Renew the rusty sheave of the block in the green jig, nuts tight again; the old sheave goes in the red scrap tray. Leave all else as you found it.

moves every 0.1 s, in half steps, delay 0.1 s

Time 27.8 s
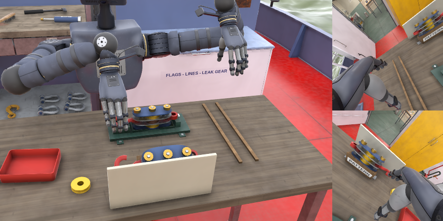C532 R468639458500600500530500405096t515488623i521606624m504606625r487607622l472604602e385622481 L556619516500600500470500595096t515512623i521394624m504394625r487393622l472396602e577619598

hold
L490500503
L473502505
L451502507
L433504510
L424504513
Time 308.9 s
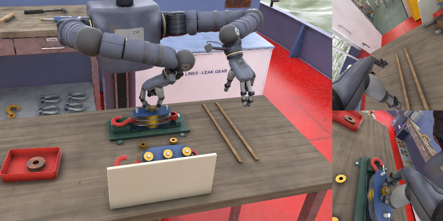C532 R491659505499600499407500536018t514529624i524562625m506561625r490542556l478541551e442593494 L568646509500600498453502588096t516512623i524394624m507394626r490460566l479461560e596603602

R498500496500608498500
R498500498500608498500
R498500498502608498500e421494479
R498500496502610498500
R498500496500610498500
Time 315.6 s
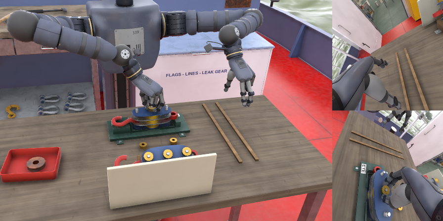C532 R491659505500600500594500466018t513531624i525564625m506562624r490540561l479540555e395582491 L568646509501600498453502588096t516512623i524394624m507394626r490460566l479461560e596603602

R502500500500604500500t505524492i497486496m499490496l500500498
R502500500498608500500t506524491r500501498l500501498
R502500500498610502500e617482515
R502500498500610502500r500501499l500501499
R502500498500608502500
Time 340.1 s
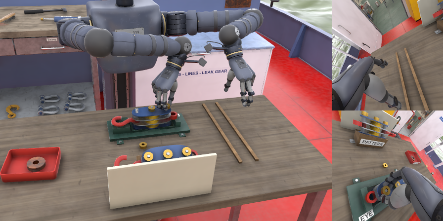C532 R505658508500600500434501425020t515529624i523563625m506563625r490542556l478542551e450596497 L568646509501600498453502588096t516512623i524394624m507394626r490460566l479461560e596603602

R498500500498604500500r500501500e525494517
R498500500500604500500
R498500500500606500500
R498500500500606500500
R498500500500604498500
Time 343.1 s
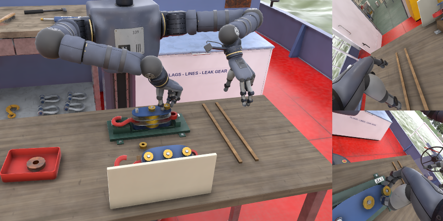C532 R504658508500600500558500582029t515525624i524568625m506569625r490543556l478542551e416595486 L568646509501600498453502588096t516512623i524394624m507394626r490460566l479461560e596603602

R502500500500388500500r500499506l500499504
R500500502498388500500r500500504l500500502
R500500502498388502500r500500504l500500502
R500500500498388502500e586520535
R500500500498388502500r500500502
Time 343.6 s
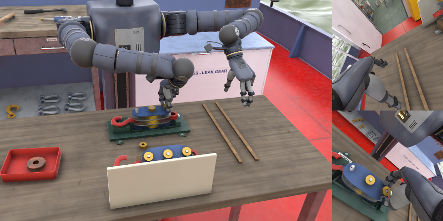C532 R504658508501600500460500592031t515524624i524569625m506570625r490541563l478540557e441602491 L568646509501600498453502588096t516512623i524394624m507394626r490460566l479461560e596603602

R500500500498388500500l501500501
R500500500498388500500r500500501e546458535
R500500500498388500500
R498498500498388500500l500499501e515456519
R498500500498388500500e500472506
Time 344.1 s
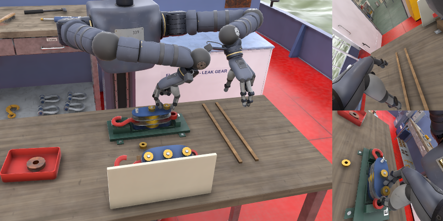C532 R505658508500600500401500513031t515524624i524569625m506570625r490540566l479540558e454598500 L568646509500600498453502588096t516512623i524394624m507394626r490460566l479461560e596603602

R498500498498388500500e488484495
R500500500500388500500
R500498500500388500500e461494478
R500500500500390500500e450500471
R500500500500390500500e443478477
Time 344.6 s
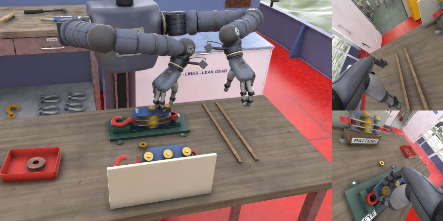C532 R505658508500600500438500421031t515524624i524569625m506570625r490540566l478539559e449593498 L568646509500600498453502588096t516512623i524394624m507394626r490460566l479461560e596603602

R500498500500390500500
R498500500500388500500e414490469
R498500500500388500500
R498500500500390500500
R498500500500390500500
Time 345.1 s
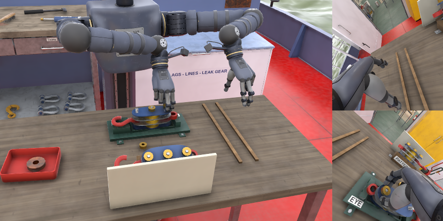C532 R505658508500600500536500407031t515524624i524569625m506570625r490540566l478539559e429590490 L568646509500600498453502588096t516512623i524394624m507394626r490460566l479461560e596603602

R498502500502392500500
R500500498502414498500
R500498496500456498500
hold
hold
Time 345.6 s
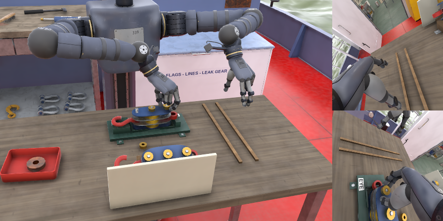C532 R504658508500600499592500461031t515524624i524569625m506570625r490540566l478539559e409593486 L568646508501600498453502588096t516512623i524394624m507394626r490460566l479461560e596603602

hold
Rt500505500i500496500m500495500
hold
Rt500505500i500496500m500495500
Rt500504500i500496500m500494500
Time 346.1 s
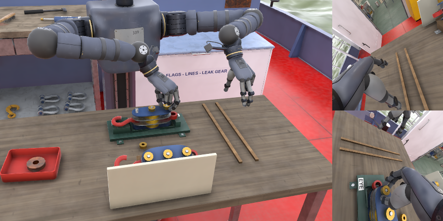C532 R504658508500600500592500461024t515528624i524566625m506566626r490540566l478539559e409593486 L568646509501600498453502588096t516512623i524394624m507394626r490460566l479461560e596603602

Rt500499500i500495500m500499500
Rt501502499i500499500m500498499
Rt501508498i499498499m500496498r500500499l501500499
Rt501514496i499496498m500493497r500500497l501500497
R500502502500514500500t501510498i499496499m500495498
R500502502502546500500t501510498m499494498r500500497l501500497
R500500500502576500500t501509498r500500497l501500498
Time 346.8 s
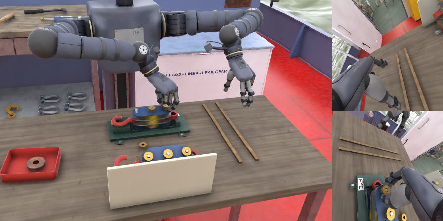C532 R504658508500600500590500457020t515530624i524564625m507564625r490540563l479539557e409593486 L568646509501600498453502588096t516512623i524394624m507394626r490460566l479461560e596603602

R500500500500594500500t502510497i499495498l500500498
R502500500498604500500t502512497i499494498m500493498r500500497l500500498
R502500500498606502500t502513496i499493498m500493497l500500498
R500500500500606502500r500501497l500501498
R500500500500606500500l500501498e588496533
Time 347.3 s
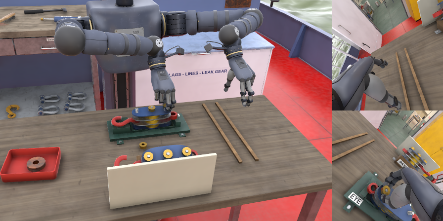C532 R504658508500600500529500404019t514530624i524564625m506563625r490540560l479539554e430591490 L568646509501600498453502588096t516512623i524394624m507394626r490460566l479461560e596603602

R500500500500608500500e578512531
R500500498500606502500r500501498l500501499
R500500498500606502500
R498500500500606500500e547510525
R498500500500606500500r499502499l500501499e533496522
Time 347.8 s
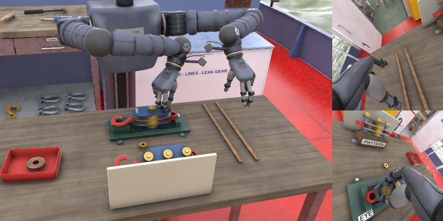C532 R505658508500600500436500423018t514530624i524564625m506563625r490541557l478541551e450596497 L568646509501600498453502588096t516512623i524394624m507394626r490460566l479461560e596603602

R498500500500606500500e523494517
R498500500500604500500
R498500500500604500500
R498500500500606500500
R498500500500606500500e471530476
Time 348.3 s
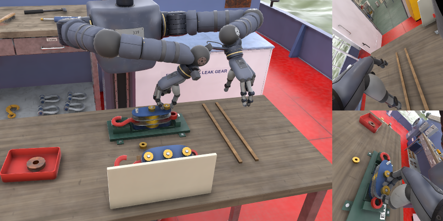C532 R505658508500600500400500509018t515530624i524563625m506563625r490543556l478542550e455598500 L568646509500600498453502588096t516512623i524394624m507394626r490460566l479461560e596603602

R496500500500606500500
R496500500500606498500
R496500500500606498500t502514496i498494498m500495498
R496500500500606498500
R498500502500606500500
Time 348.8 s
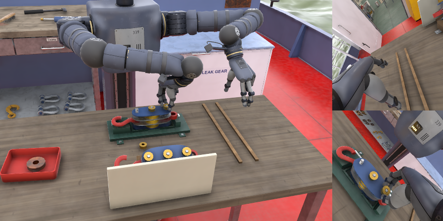C532 R505659508500600500452500588018t514530624i524563625m506563625r490543556l478542550e443603492 L568646509500600498453502588096t516512623i524394624m507394626r490460566l479461560e596603602

R498500502500606498500
R498500502500606498500
R498500502500606498500
R498500502498606498500e412450497
R498500502498606498500e431418512
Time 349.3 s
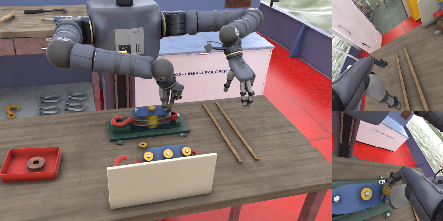C532 R505659508499600500546500589018t513530624i524563625m506563625r490543556l478542550e420599486 L568646508500600498453502588096t516512623i524394624m507394626r490460566l479461560e596603602

R498500502500586496500
R498500502500544496500
hold
Rt504514496
R500498502498500500500
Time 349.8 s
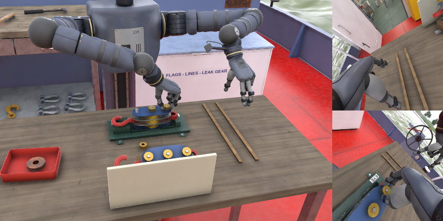C532 R504659508500600501588500548018t513530624i524564625m506563625r490543556l478542550e410586488 L568646509500600498453502588096t516512623i524394624m507394626r490460566l479461560e596603602

hold
R500500502
Rt502508498i499496499m500497499
R500500502500496500500t500501500i500499500m500499500
R500500502500492500500t500499500i500501500m500501500
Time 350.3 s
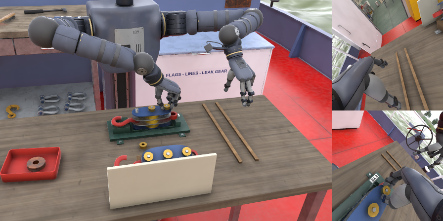C532 R504659508500600500588500548019t514530624i524564625m505563625r490543556l478542550e410585489 L568646509501600498453502588096t516512623i524394624m507394626r490460566l479461560e596603602

R500500502500486500500t500498500i500503500m500503500
R500500500500468500500t500497500i500504500m500504500
R500500500500442500500m500503500
R500500498500418500500t500498500i500501500
R500500498500404500500t501498500i500501500m500502500r500499502l500499501
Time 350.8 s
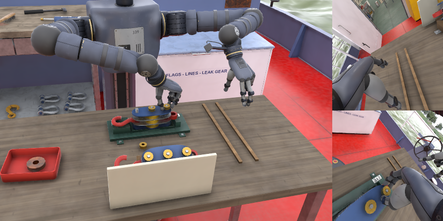C532 R504659508500600500573500569027t514526624i524568625m505567625r490543556l478542550e412593487 L568646509501600498453502588096t516512623i524394624m507394626r490460566l479461560e596603602

R502500500500398500500r500500504l500499503
R500500502500396500500i500501500m501501500r500499503l501497504
R500500502500396500500r500498506l501498505
R500500500498396502500r500499504l501499503
R500500500498394502500r500500504e586508535
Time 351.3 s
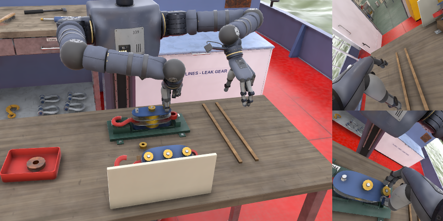C532 R504659508501600501489499599030t514525624i524569625m506569625r490541560l478539555e434602489 L568646509501600498453502588096t516512623i524394624m507394626r490460566l479461560e596603602

R500500500498394502500r500500502l500500502e574512534
R500500500498396500500r500500502
R500500500498396500500e550482531
R498500500498396500500r500500501l501500502e538456530
R500500500498396500500r500499501
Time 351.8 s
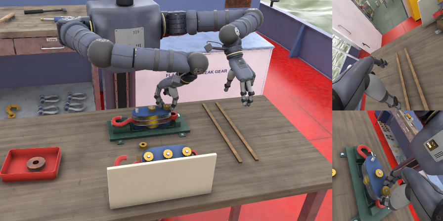C532 R504659508501600501412500548030t514525624i524569625m506569625r490541565l478539558e452603497 L568646509501600498453502588096t516512623i524394624m507394626r490460566l479461560e596603602

R500498500498396500500e513460517
R500500500498396500500r500499501
R498500500500396500500e488486495
R498500500500396502500
R500500498500396500500e467488482
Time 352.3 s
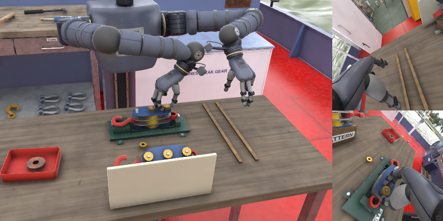C532 R504659508500600500411500455030t514525624i524569625m506569625r490540566l479539560e453594500 L568646509500600498453502588096t516512623i524394624m507394626r490460566l479461560e596603602

R500498500500396500500e455498473
R498500500500398500500
R498500500500398500500e439472478
R500500500500396500500
R500498500500396500500e414498469
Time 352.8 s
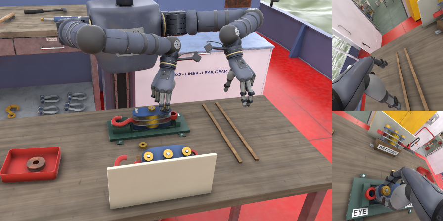C532 R505659508500600500486500401030t514525624i524569625m506569625r490540566l479539560e441590494 L568646509500600498453502588096t516512623i524394624m507394626r490460566l479461560e596603602

R498500500500398500500
R498500500500398500500
R498500500502396500500
R500500500502396500500
R500500498500416498500
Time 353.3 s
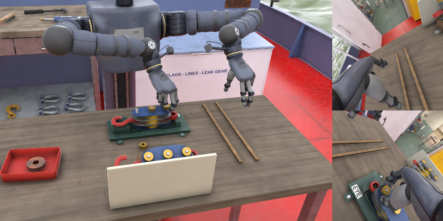C532 R504659508499600500573500432030t514525624i524569625m506569625r490540566l479539560e417591487 L568646509500600498453502588096t516512623i524394624m507394626r490460566l479461560e596603602

R500500496500456498500
R500500498
hold
hold
hold
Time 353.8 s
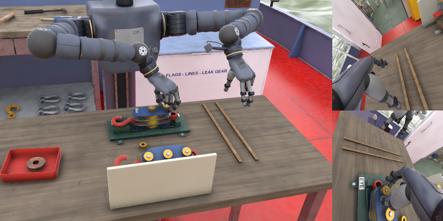C532 R504658508500600499594500465030t514525624i524569625m506569625r490540566l479539560e408593486 L568646509500600498453502588096t516512623i524394624m507394626r490460566l479461560e596603602

Rt501503500i500498500m500497500
Rt501504500i500496500m500495500
Rt500504500i500496500m500495500
Rt500504500i500496500m500495500
R500500500i500495500m500500499
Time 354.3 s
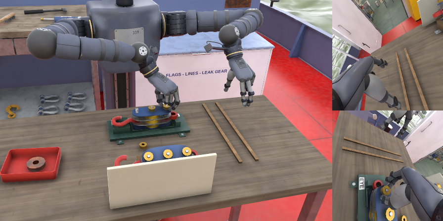C532 R504659508500600500593500464023t515528624i524566625m506565625r490540566l479539560e408594486 L568646509501600498453502588096t516512623i524394624m507394626r490460566l479461560e596603602

Rt500502500i499499500m500499500
Rt501507498i499498499m500496498r500501498l500501498
Rt501509497i499497498m500495498r500500497l501500497
R500500500500504500500r500500497l501500497
R500500500500530500500t501509498i499495499m500495499r500500497l501500497
R500500502500562500500r500500497
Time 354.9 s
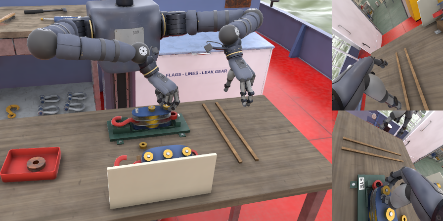C532 R504659508500600500592500461020t515530624i524565625m506564625r490540563l479539557e408594486 L568646509501600498453502588096t516512623i524394624m507394626r490460566l479461560e596603602

R500500502500586500500t501510498i499494499r500500497l500500498
R500500500500600500500t502511498m499494498r500500497l500500498e593482517
R500500500500608500500t502512497i499493498m499493497l500500498
R500500500500610500500t503513496r500501497l500501498
R500500500500608502500i499493498
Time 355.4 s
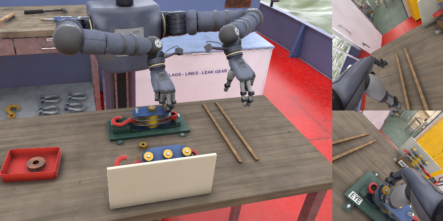C532 R504659508501600501532500405019t514530624i524564625m506563625r490540559l479539553e427591489 L568646509501600498453502588096t516512623i524394624m507394626r490460566l479461560e596603602

R500500500500608502500m500494498l500501499
R500500500500608502500r500501499l500501499
R500500500500608502500
R500500498500608502500e553518525
R500500498500608502500r499501499l500501499e543498527
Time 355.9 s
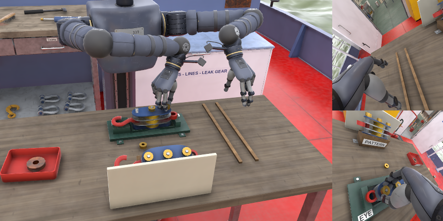C532 R505659508500600500438500422018t515530624i524564625m506562625r490541557l478541551e448596496 L568646509501600498453502588096t516512623i524394624m507394626r490460566l479461560e596603602

R498500500500608500500e531492522
R498500500500608500500e517498513
R498500498500608500500
R498500498500608500500e493532488
R498500498500608500500
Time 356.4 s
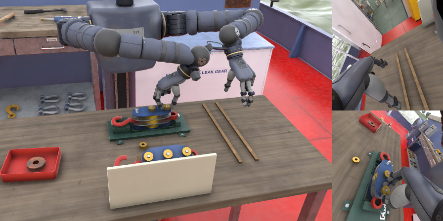C532 R505659508500600500400500510018t515530624i524564625m506562625r490542556l478542551e455596500 L568646509500600498453502588096t516512623i524394624m507394626r490460566l479461560e596603602

R498500498500606500500
R496500500500606498500
R496500500500608498500
R496500500500608500500
R496498500500608500500
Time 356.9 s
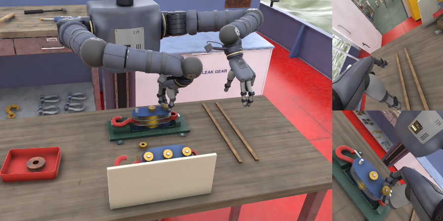C532 R505659508499600500453500588018t514529624i524563625m506562625r490542556l478542551e445602493 L568646509500600498453502588096t516512623i524394624m507394626r490460566l479461560e596603602

R496498500500608498500
R496500500500608498500
R496500500500608498500
R498498502498608498500
R498498502498608498500
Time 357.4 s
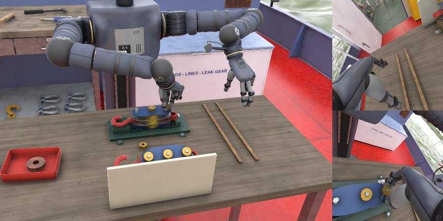C532 R505659508499600500548500588018t514530624i524564625m506562625r490542556l478542551e421599486 L568646509500600498453502588096t516512623i524394624m507394626r490460566l479461560e596603602

R498498502500602498500e445408521
R498498502500568496500
hold
R498498502
hold
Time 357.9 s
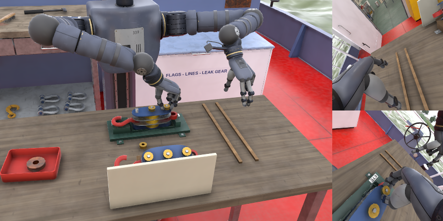C532 R505659508500600501590500544018t514530624i524564625m506562625r490542556l478542551e410584489 L568646509500600498453502588096t516512623i524394624m507394626r490460566l479461560e596603602

hold
R498498504498500500500
Rt502508498i499496499m500497499
R498498502500496500500t500501500i500499500m500499500
R498498502500492500500t500499500i500501500m500501500
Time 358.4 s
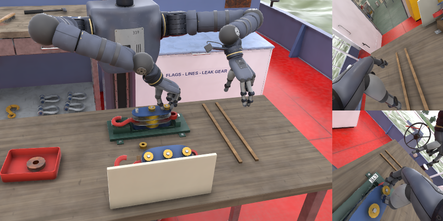C532 R505659508500600500589500545019t514530624i524564625m506563625r490542556l478542551e410583489 L568646508500600498453502588096t516512623i524394624m507394626r490460566l479461560e596603602

R498500502500484500500t500497500i500503500m500503500
R500500502500468500500t500496500i500504500m500504500
R500500500500442500500
R500500500500418500500i500501500
R500500500500400500500t501499500i500501500m500503500r500500503l500498503
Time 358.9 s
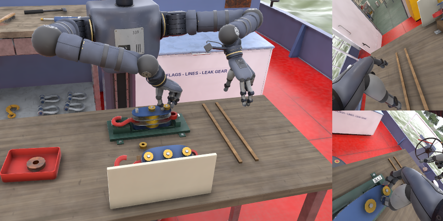C532 R504659508500600500570500572028t513525624i524569625m506567626r490542556l478542551e412591487 L568646509501600498453502588096t516512623i524394624m507394626r490460566l479461560e596603602

R502500500500392500500r500499504l500499503
R502500500500390500500r501497504l501498506
R500500502500390500500r500499505l501500504
R500500502498390500500m501500500r500500504l500500503
R500500500498390502500r500501503l500500502e588514535
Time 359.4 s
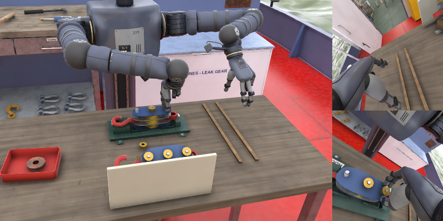C532 R504659508501600501479499598030t514525624i524569625m506570626r490540562l478540557e434602489 L568646509501600498453502588096t516512623i524394624m507394626r490460566l479461560e596603602

R500500500498390502500t501499500r500500502
R500500500498390500500r500500502
R498500500496390500500l501500501e552472533
R498500500496390500500e536454530
R500500500498390500500r500500501l500499501
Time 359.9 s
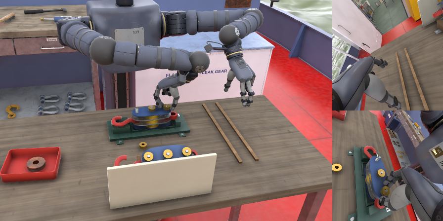C532 R504659508501600500406500534031t515524624i524569625m507570626r490541565l479540559e452602497 L568646509500600498453502588096t516512623i524394624m507394626r490460566l479461560e596603602

R500500500498390502500l500499501
R498500498500390502500
R500500498500390500500e480478493
R500500500500392500500e469486484
R498498502500392500500e457500473
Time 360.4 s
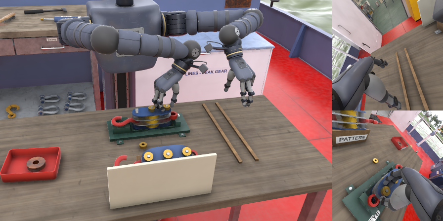C532 R505659508500600500422500438031t515524624i524569625m507569626r490540566l479539560e453594500 L568646509500600498453502588096t516512623i524394624m507394626r490460566l479461560e596603602

R498498500500392500500
R500500500500392500500e437470476
R500500500500390500500
R500500502500390500500e414494469
R498500500500392500500
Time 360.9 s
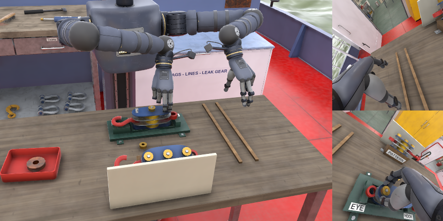C532 R505659508500600500512500401031t515524624i524569625m507569626r490540566l479539560e438589493 L568646509500600498453502588096t516512623i524394624m507394626r490460566l479461560e596603602

R498500498502392500500
R498500498502392500500
R498500500500394498500
R500500500502402498500
R500502498502414500500e452484503
